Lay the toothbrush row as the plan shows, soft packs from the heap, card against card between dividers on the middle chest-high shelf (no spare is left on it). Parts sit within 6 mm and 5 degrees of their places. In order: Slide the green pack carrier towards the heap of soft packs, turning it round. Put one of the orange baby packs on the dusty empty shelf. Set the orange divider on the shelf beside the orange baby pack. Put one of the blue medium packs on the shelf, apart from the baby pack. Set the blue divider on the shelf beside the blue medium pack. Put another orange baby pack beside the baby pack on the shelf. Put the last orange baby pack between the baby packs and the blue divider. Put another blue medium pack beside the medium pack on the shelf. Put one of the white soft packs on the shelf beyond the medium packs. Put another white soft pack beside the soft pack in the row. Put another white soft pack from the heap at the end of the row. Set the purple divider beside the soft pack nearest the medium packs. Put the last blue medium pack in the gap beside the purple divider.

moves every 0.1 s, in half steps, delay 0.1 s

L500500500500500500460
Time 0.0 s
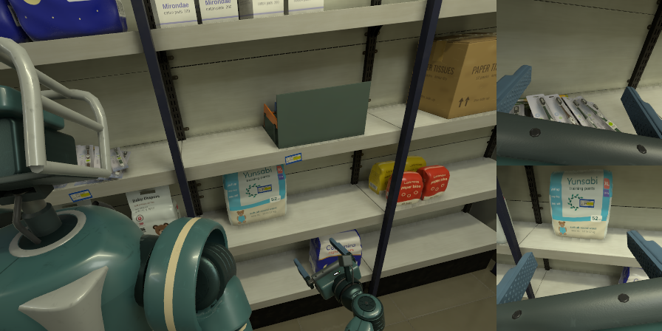C529 R532650387468512594591477534110e500646279 L334552447514507599598511486110e292612374

R495512494494502501500 L508500495498506502460
R486530485486504500500 L517502486494514505460
R477554474476508501500 L530506477491526509460
R468574463468512502500 L541508467487538511460
R461588456460514500500 L550508460483546514460
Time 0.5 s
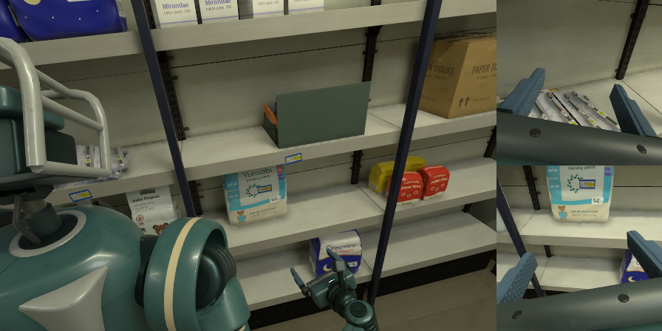C529 R527662381474528592593483532110e496641271 L341554442531515594593515466071e291611374

R458596450456514501500 L553508456482548516500
R458600446454516501500 L555510452482550516500
R458600446454516501500e471480473 L555510450482552516500
R458594448456514501500e466496486 L553510448480552518500
R463584454462512502500e473500493 L550512446480552518500
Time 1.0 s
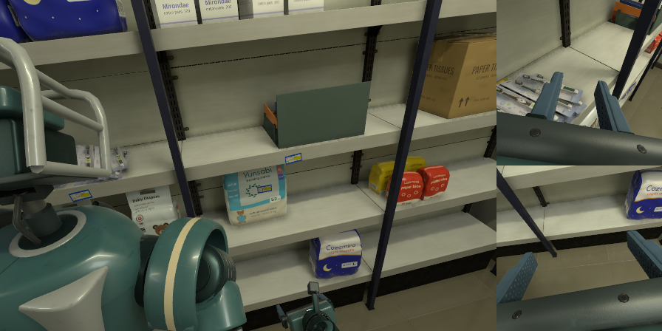C529 R516686369485561578597495523110e492633263 L354556430563535569568519429040e289604373

R474562465470510501500e481502496 L543510449483546514500
R483540478480506500500e488504499 L533508454485538512500e490458485
R488526483486504500500 L527508457487536510500e504480518
R493516489492502501500 L524508449487540511500e517496546
L523512433483546514500e522500554
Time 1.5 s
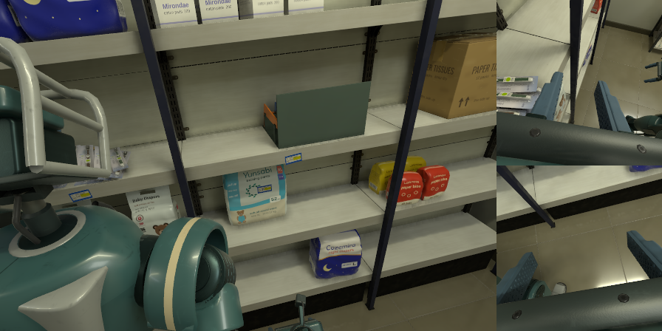C529 R511699361489576564599500517110e486634261 L364558416578552534532513406040e286591370

R500502500498500500500 L507512415483544514500e513496529
L485514403485538514500e497496492
L474512412489530511500
L477510436491520507500
L486508463494512505500
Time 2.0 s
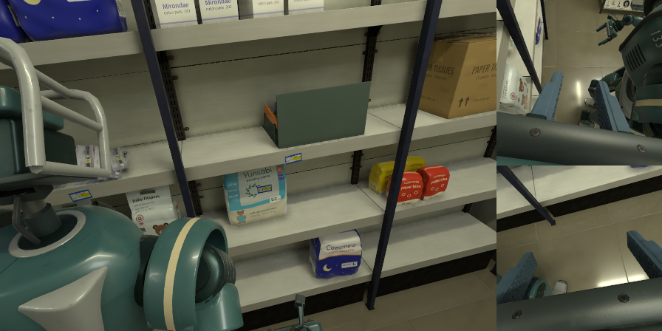C529 R510699361489577563599500517110e486634262 L362561394577563498496502400040e288591374

L494504485
hold
hold
hold
R500506500 L500504502
R500516500e500516500 L500516502e498514496
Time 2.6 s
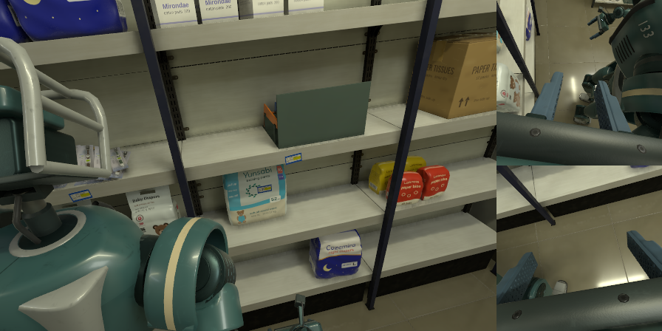C529 R510699361489577563599500517110e486634262 L361562391576565494493500400040e287590371

R500524500e500526498 L500524500e500524498
R500520500e500522498 L498520498e500522500
L500510500
L500502500
hold
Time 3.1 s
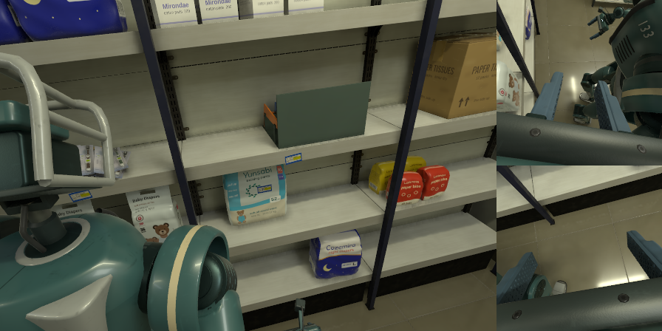C529 R510703361489577563599500517110e486639262 L361566391576564494493500400040e286595370

L500500500
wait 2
B500499500
B501497501
B502495501
B503494502
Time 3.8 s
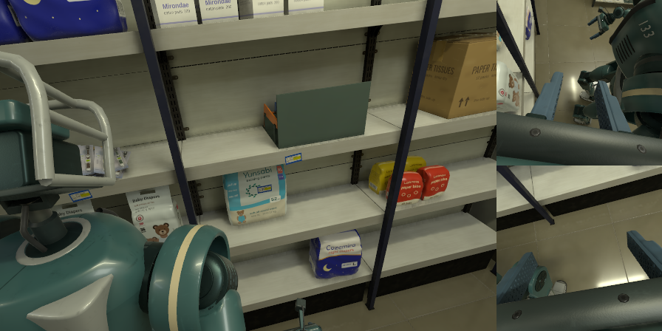C529 R511703361489577563599500517110e487639262 L361566391576564495493500400040e287594370

B504492502
B504490503
B505488503
B506486504
B507484504
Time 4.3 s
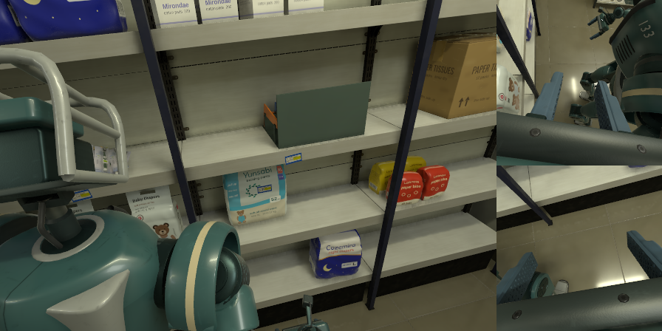C529 R517703364488577563598500518110e494639264 L367566392576564496494500400040e293594370

B507483505
B508481505
B508480505
B509478506
B510477506
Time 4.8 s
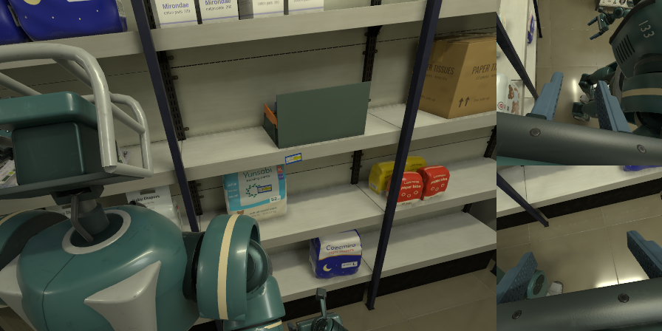C529 R526703368487577563598500520110e504639267 L376566393576565497496500400040e301594370

B511475507
B511474507
B512472507
B512471508
B513470508
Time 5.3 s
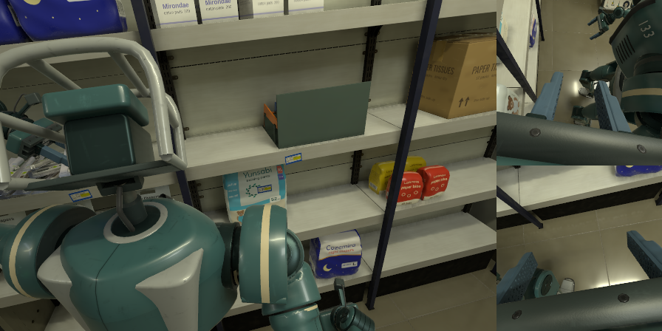C529 R540703374485577562597500522110e520639273 L389566396576564499498500400040e315594371

B514469508
B514468509
B514466509
B514465509
B515464509
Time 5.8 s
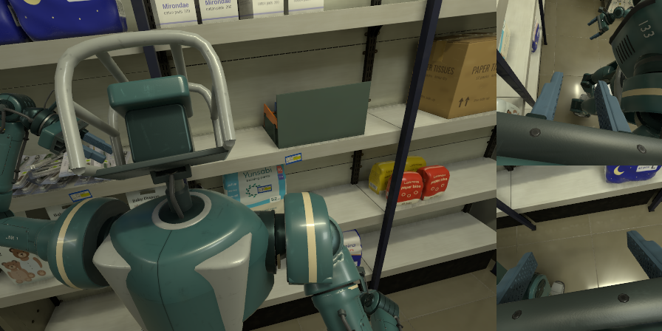C529 R558703383483577562597500526110e540639281 L406566399576564501502500400040e332594372

B516464510
B516463510
B516463510
B517462510
B517461511
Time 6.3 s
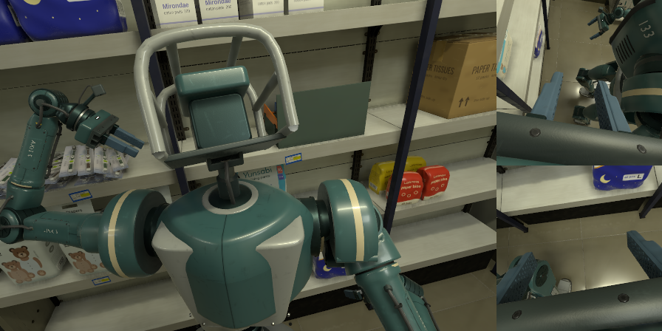C529 R577703394481577561596500529110e563639291 L424566404576564504506500400040e351594374

B517460511
B517460511
B517460510
R500500500 B517460511
B517460511
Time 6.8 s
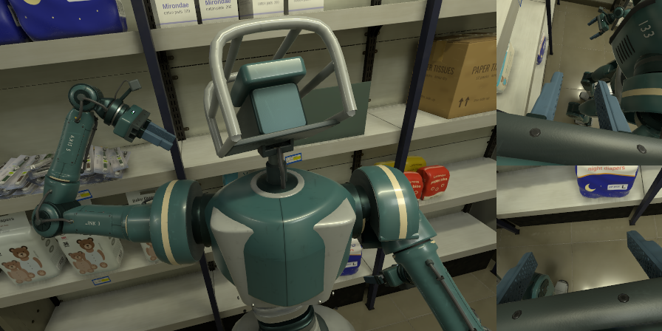C529 R597703406478577560594500533110e587639303 L444566410576564507510500400040e372594377

B517460511
B517460510
B517461510
B518460511
B517460511
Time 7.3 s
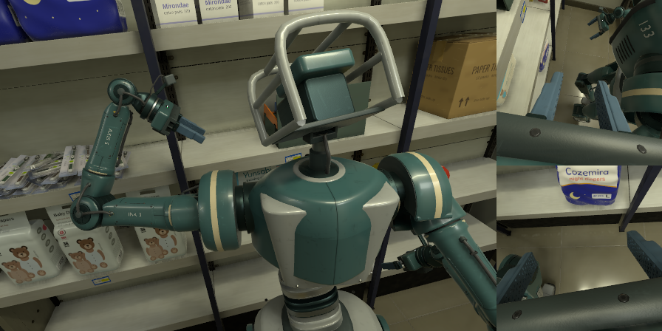C529 R617703419476577559593500537110e611639316 L464566417576564511514500401040e393594381

B517461511
B516462510
B516463510
B516463510
B516463510
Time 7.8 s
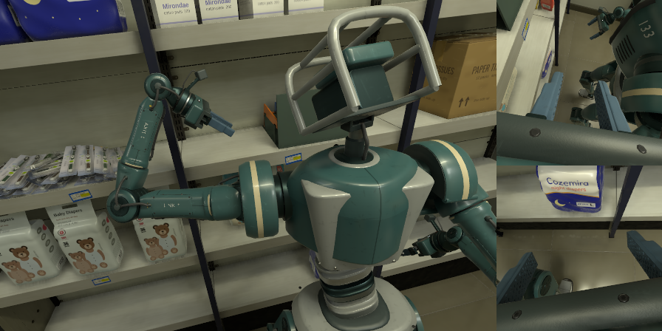C529 R635703433474577558591500541110e634639329 L483566424575564514518500402040e414594385

B515464509
B515465509
B514467509
B514468509
B513468509
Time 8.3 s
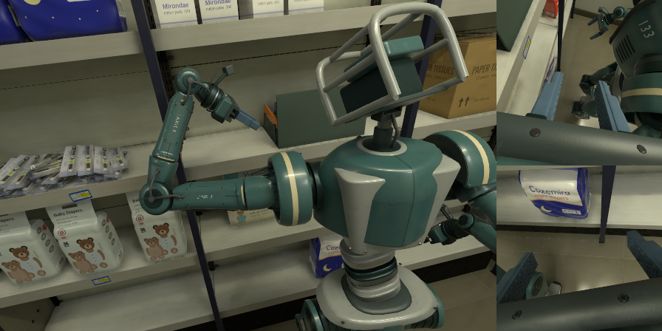C529 R651704445471577557590500544110e654639342 L499566432575565516521500402040e432594390

B513469508
B512471507
B512472507
B511474507
B511476507
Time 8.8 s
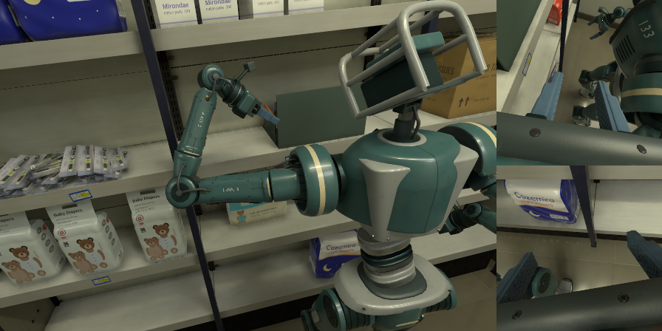C529 R665704457470577557588500547110e671639354 L513566438574565519524500403040e448594395

B510477507
B510478506
B509479505
B508481505
B507482505
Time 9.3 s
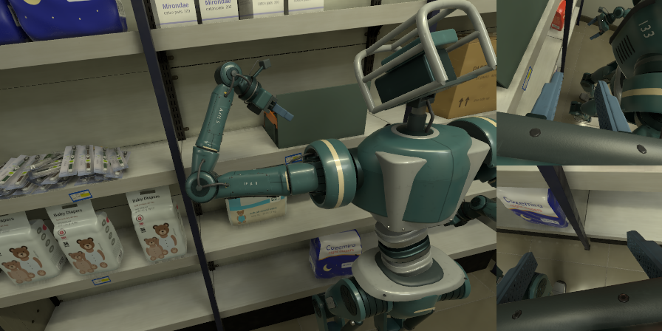C529 R675704466468577556587500549110e684639363 L524566444574565520526500404040e459594399

B506484504
B506486504
B505488503
B504490503
B504492502
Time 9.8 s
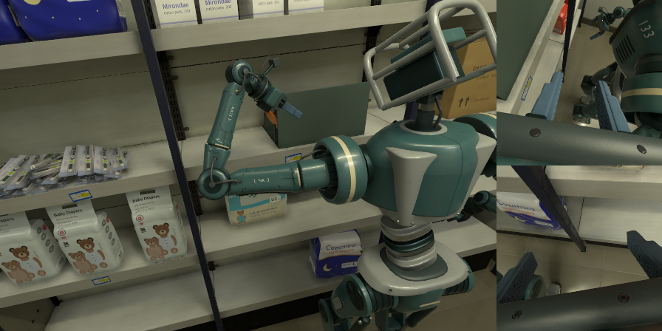C529 R681704472468577555586500550110e693639370 L531566447573565521528500404040e468594402

B503493502
B502495501
B501497501
hold
hold
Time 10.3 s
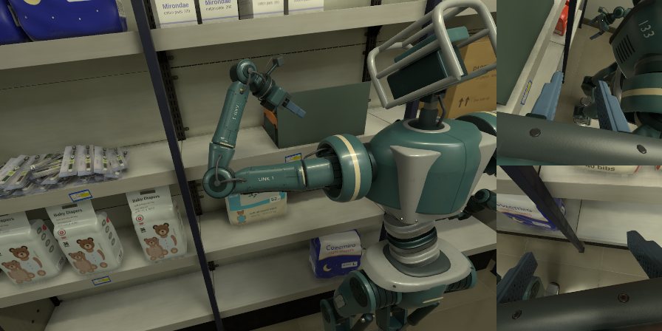C529 R683704473467577555586500551110e695639372 L533566448573565522528500404040e470594403

hold
hold
L483506514500502502500
L465512530498506504500
L447516546499508506500
L438518557499510508500e500504540
